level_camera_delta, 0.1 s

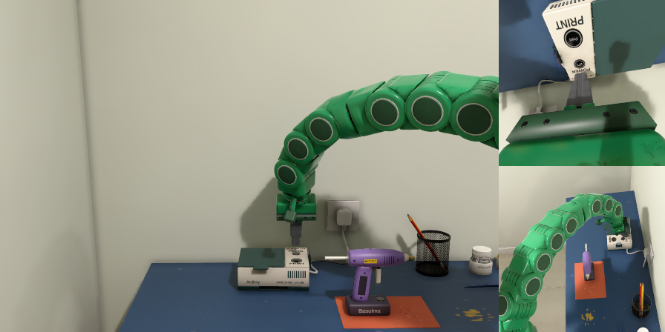R 109 482 1357, 2 94 33, -100 1 5, 0. Camera 584, 0 21 98, 100 1 0

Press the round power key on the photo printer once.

R500500500500500500500
